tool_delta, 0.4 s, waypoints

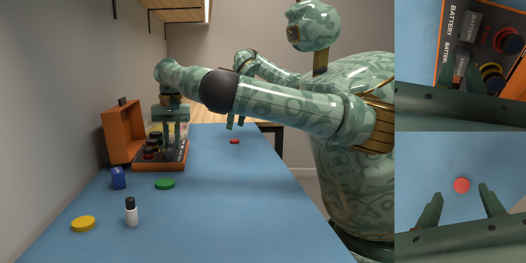R 130 237 1036, -16 98 14, 67 1 75, 60. L -84 252 860, -2 100 -2, -100 -2 3, 19. Base. Camera 1087, -1 24 97, 100 3 0

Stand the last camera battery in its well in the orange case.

R500500500 L499500507500500500488 B500500500
